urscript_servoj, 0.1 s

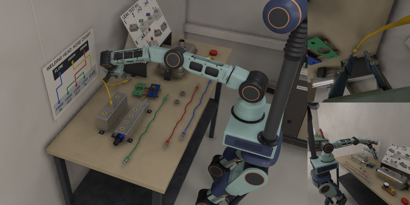R joints 4 77 19 32 -60 74 -79, 762 -154 79, 11 -62 -78, 99 15 2, 36. Torso joints 369. Base. Camera -36 1266 1204, 30 -72 -63, -92 -39 0
servoj([0.0622, 1.3469, 0.3319, 0.5581, -1.0449, 1.2998, -1.3847])
rq_move(189)
set_torso([0.369])
set_base([0.000, 0.000, 0.0000])

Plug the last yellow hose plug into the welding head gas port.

servoj([0.0467, 1.4426, 0.3125, 0.4261, -1.0619, 1.3035, -1.4653])
